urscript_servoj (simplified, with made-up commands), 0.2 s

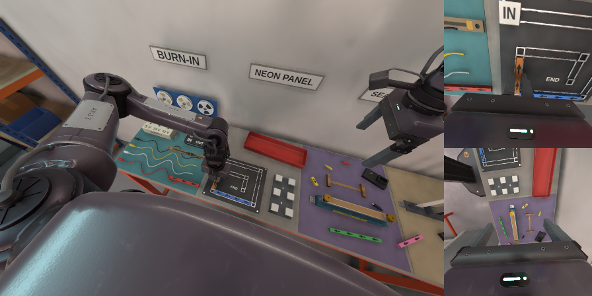R joints 151 41 -135 111 -77 39 -124, 444 -239 1171, 0 0 -100, 100 0 0, 110. L joints 81 39 -109 116 -71 -14 -13, 339 132 850, -7 0 -100, 3 -100 0, 11. Torso joints 775. Base. Camera 122 24 1473, 51 19 -84, 35 -94 0
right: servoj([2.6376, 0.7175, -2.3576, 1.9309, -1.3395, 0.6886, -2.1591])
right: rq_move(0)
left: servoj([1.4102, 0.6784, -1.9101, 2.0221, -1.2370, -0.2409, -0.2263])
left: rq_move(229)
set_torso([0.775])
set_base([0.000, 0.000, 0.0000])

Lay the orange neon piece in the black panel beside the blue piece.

left: servoj([1.4083, 0.6764, -1.9104, 2.0099, -1.2332, -0.2403, -0.2363])
left: rq_move(236)
